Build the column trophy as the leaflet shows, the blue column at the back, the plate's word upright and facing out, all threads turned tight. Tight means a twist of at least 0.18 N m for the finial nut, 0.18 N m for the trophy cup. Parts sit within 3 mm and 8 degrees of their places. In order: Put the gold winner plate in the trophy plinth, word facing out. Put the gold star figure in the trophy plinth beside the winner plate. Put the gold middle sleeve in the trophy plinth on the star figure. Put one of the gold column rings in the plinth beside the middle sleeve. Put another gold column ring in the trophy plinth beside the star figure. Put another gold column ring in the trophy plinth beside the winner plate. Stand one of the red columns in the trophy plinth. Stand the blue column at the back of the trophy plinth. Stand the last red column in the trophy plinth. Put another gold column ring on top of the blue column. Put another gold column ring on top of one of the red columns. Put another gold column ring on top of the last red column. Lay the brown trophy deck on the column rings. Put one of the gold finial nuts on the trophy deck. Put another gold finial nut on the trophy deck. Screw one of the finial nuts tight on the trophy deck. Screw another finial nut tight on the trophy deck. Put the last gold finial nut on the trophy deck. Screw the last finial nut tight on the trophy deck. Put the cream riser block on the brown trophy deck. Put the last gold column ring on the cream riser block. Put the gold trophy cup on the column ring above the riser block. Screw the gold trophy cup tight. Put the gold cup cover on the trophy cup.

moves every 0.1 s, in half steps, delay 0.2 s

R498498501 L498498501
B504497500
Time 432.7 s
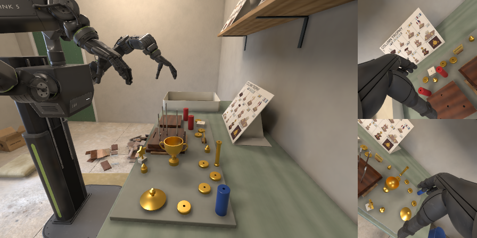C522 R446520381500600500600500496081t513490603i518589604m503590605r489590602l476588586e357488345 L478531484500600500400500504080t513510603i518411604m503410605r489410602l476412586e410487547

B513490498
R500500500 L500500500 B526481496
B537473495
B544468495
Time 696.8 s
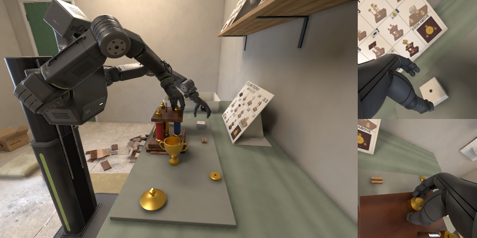C522 R494562436500600500567500426034t510516604i520562605m506562605r492535549l482533545e443488392 L531589488498600492403500523063t512499605i520423605m505423606r492466556l482467550e449521535

Rm500499500r500500502l500500501 L495522495
Rr500499502l500500502 L495540495
Rr500500502 L497552497
L497552497
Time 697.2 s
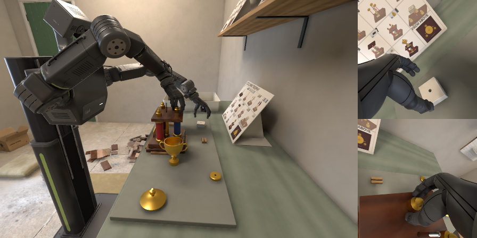C522 R494562436500600501567500426035t512516604i520562605m505563605r492534553l482533548e443488392 L531591488498600492403500523063t512499605i520423605m505423606r492466556l482467550e449521535

Rr500500501 L497546497t500498500i500502500m500503500
L495534497t500496500i500504500m500505500
L498522499500500500500i500505500
Lt500496500i500505500m500505500
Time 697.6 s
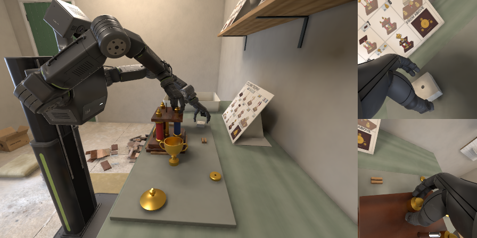C522 R494562436500600501567500426035t512516604i520562605m506563605r492534555l482533550e443488392 L531598488498600492403500523062t512498605i520423605m505423606r492466556l482467550e450525534

Lt500496500i500505500m500505500
L498500499t500496500i500505500m500505500
Lt500496500i500505500m500505500
Lt500496500i500505500m500505500
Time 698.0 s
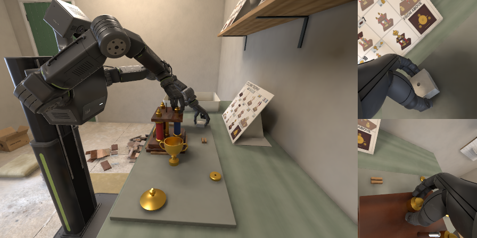C522 R494562436500600501567500426035t512516604i520562605m506563605r492534555l482533550e443488392 L531601488498600492403500523051t513494605i520429605m505430606r492466556l482467550e451527533

Lt500501500i500505500m500501500
Lt500496500i500501500m500502499
Lt500489499i500503499m500504498r500500498l500500499
Lt501483498i500505499m500507498l501500498
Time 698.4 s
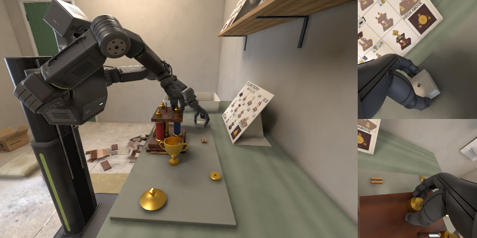C522 R494562436500600501567500426035t512516604i520562605m506563605r492534555l482533550e443488392 L531602488498600492403500523046t513493605i520434606m505434606r492466556l482467550e451527533

Li500506499r500500497
Lt501484498i499508499m500509498l501500498
R497496497 L497496497r500500498l500500498
R497486497e493490506 L495486497500502500500r500500498l500500498
R499470496e487482506 L494472493500506500500
R500448494e477470506 L486450481500518500500r499500498l500500498
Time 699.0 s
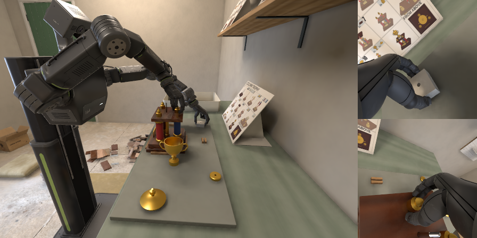C522 R494562436500600501567500426035t512516604i520562605m506563605r492534555l482533550e443488392 L531602488498600492403500523043t513490605i520434605m505434605r492466552l483467547e451527533

R502430491t501497500i500503500m500503500e472464504 L476430467500530500500
R509432479t501491500i500509500m500508500e476468494 L466414451500540500500r500500498l500499498
R518448466t500489500i500511500m500511500 L459406443500548500500
R531478441m500508500e494490472 L456404438500550500500
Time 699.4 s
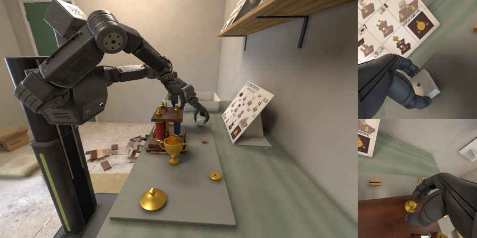C522 R495556436500600501567500426036t512515604i520563605m506564605r492534555l482533550e440484393 L530596486497600492404500530043t513490605i520434605m505434605r492466550l482467545e450525535

R544506419e504502462 L455406434500552500500r500499499l500499499
R553530398 L452406432500552500500
R558546386 L450406431500554500500
R560558380499502498500 L445406430500554500500
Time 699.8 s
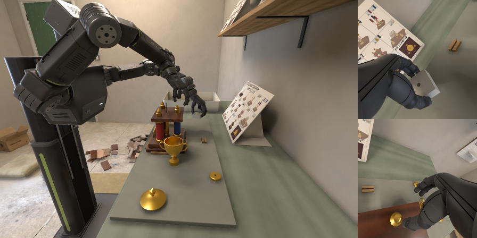C522 R499550429500600501567501426057t512505604i520574605m506574605r492534555l482533550e438481389 L524582477496600493415500552043t513490605i520434605m505434605r492466548l482466543e448520536

R559564378 L443408431498554501500m500508499r500499499
R559570378e534564420 L441410431499552502500
R558572378e532572421 L438414432499552502500
R558578378e530574427 L431418432501552502500
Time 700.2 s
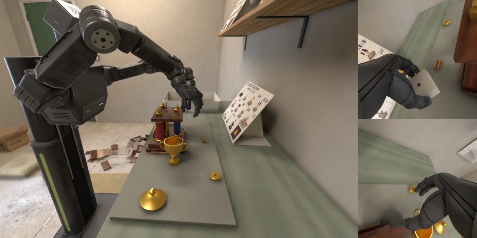C522 R508558412500600501567501425057t512505604i520574605m506574605r492534555l482533550e441486379 L516568467494600495433500574043t513490605i520434605m505434605r492465548l482465543e448517536

R556582381e527580434 L423426432500554500500
R555586385e527588439 L417434432500554500500
R553592392e525600441 L412442431500554500500
R549594401e523608448 L409452428501552502500
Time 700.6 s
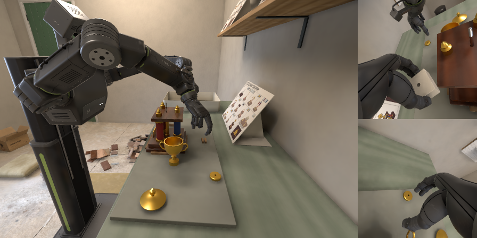C522 R519571391499600501566501425057t512505604i520574605m506574605r492534555l482533550e447499365 L505554455493600497459500591043t513490605i520434605m505434606r492465547l482465543e449513532

R544592413e519608457 L409460426501552502500
R533578433e512592468 L411470427501550502500
R522558452e509572479 L417478432501546502500
R510534475e507548490 L433490446499536502500
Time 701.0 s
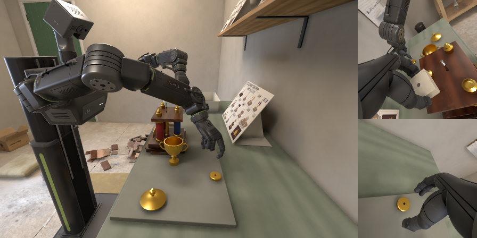C522 R526584378499600501567501425057t512505604i520574605m506574605r492534555l482533550e449511359 L493547446492600499482500598043t513490605i520434605m505434606r492465547l482465543e451511529

L455500465499526502500
L474504480
hold
R498500501
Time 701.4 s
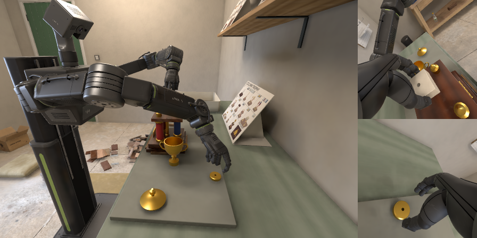C522 R529591372500600501566501425057t512505604i520574605m506574605r492534555l482533550e450520356 L483545437491600501503500600043t513490605i520434605m505434606r492465547l482465543e453511524

hold
hold
hold
hold
R499498502 L499500502
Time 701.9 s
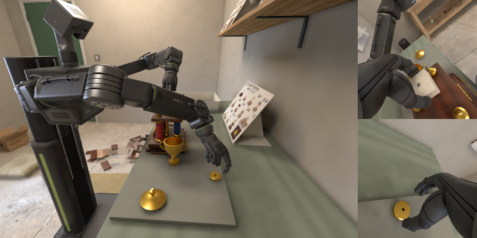C522 R529591372500600501566500425057t512505604i520574605m506574605r492534555l482533550e450520355 L481546436491600500506500600043t513490605i520434605m505434606r492465547l482465543e454511523

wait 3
L498498501
hold
hold
L496506501501500496500
L497514503500500492500
L497518503
L497516503
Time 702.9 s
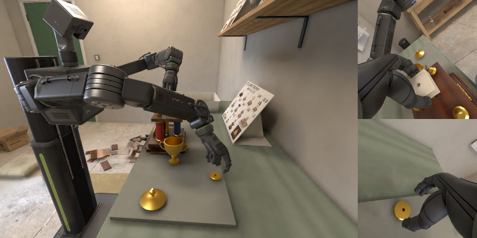C522 R530591372500600501566500425057t512505604i520574605m506574605r492534555l482533550e450520356 L482546436491600501506500600043t513490605i520434605m505434606r492465547l482465543e454511523

L498514501
L498512501
L498512501
L498510501
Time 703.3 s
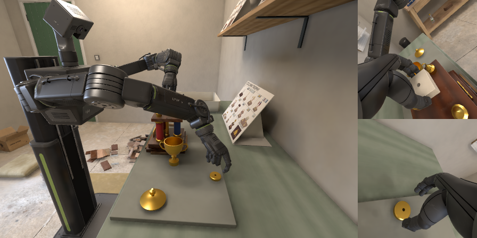C522 R530591372500600501566500425057t512505604i520574605m506574605r492534555l482533550e450520356 L482549436494600500506500600043t513490605i520434605m505434606r492465547l482465543e453512524

hold
L498504501
hold
hold
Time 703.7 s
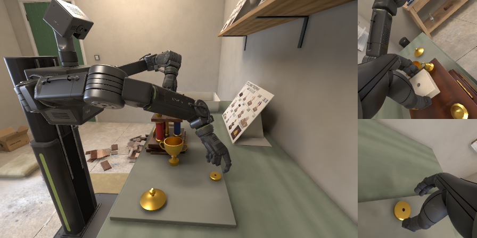C522 R530591372500600501566500425057t512505604i520574605m506574605r492534555l482533550e450520356 L482550436494600500506500600043t513490605i520434605m505434606r492465547l482465543e454513524

hold
R496520499 L496504501
R496540499498500501500 L496510501e501500498
R496558499 L496514501
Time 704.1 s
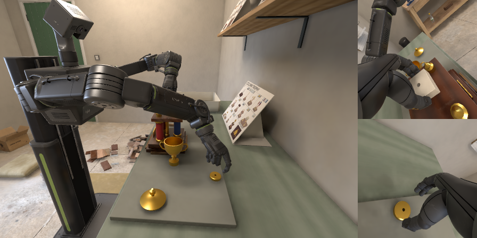C522 R530591372500600501566500425057t512505604i520574605m506574605r492534555l482533550e450520356 L482551436494600500506500600043t513490605i520434605m505434606r492465547l482465543e454513524

R498562499t500504500i500498500m500497500 L498514501
R498552499t500506500i500495500m500495500 L498514501
R498534499t500506500m500495500 L498514501
Rt500505500i500495500m500495500 L496518501
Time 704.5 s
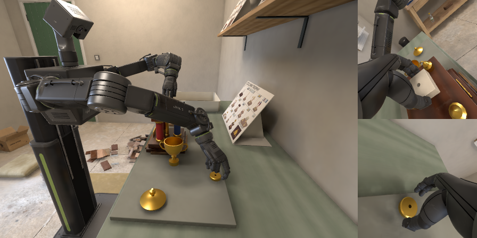C522 R529600372500600500566500425054t512506604i520573605m506573605r492534555l482533550e451524357 L482553436494600500506500600043t513490605i520434605m505434606r492465547l482465543e453513525

R496506501t500504500i500495500m500495500 L496524501
Rt500504500i500495500m500495500 L498530501
Rt500504500i500495500m500495500 L498532501
Rt500504500i500495500m500495500 L498526501t501486498i500507499r499499500
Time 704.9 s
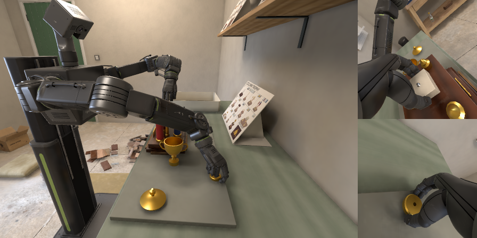C522 R529603372500600500566500425042t512512604i520566605m506566605r492534555l482533550e452527357 L482556436494600500506500600043t513490605i520434605m505434606r492465547l482465543e454515525

Rt501500500i500499500m499500500 L498520501t501489499i500505500m500506499
Rt501506499i500498499m500498499r500500499 Lt500496500i500502500m500502500r500500499
Rt501511498i499495499m500496499r500500497l500500498 L498504501500502500500t500501500i499500500m500499500r501501500
Rt501514498i499494499m500494499 Lt500501500i500499500m500499500
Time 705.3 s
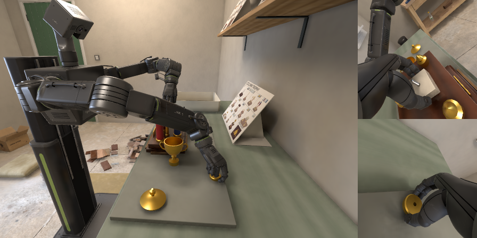C522 R529603372500600500566500425039t513513605i520564606m505564605r492534555l482533550e452527357 L482560436494600500506500600044t513490605i520434605m505434606r491464547l482465543e454517525

Ri499493499l501500498 Lt500502500i500498500m500498500
Rt501513498i499492499m500493498r500500498l501501498 Lt500502500i500498500m500498500
Rr500500498 Lt500505500i500494500m500493500r500500501l500500501
Rr500500498l500500498 Lt500504500i500494500r500502502
